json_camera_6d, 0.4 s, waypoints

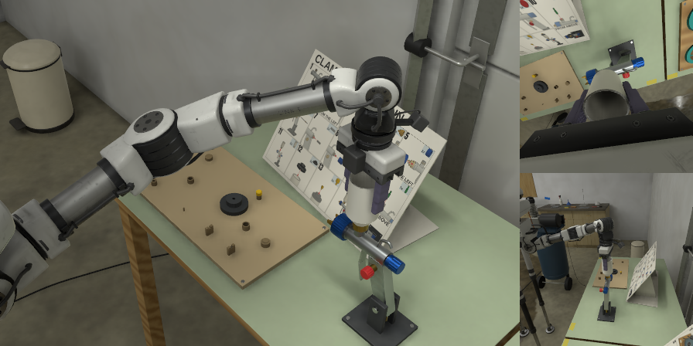R 178 38 1117, 0 76 65, 57 53 -62, 57. Base. Camera 1030, -1 -76 -65
{"arm": {"position": [0.178, 0.038, 1.117], "rotation": [0.820, -0.376, 0.431, 0.572, 0.534, -0.622], "gripper": 0.057}, "base": [0.000, 0.000, 0.000]}

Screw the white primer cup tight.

{"arm": {"position": [0.177, 0.038, 1.117], "rotation": [0.879, -0.314, 0.358, 0.476, 0.564, -0.675], "gripper": 0.071}, "base": [0.000, 0.000, 0.000]}
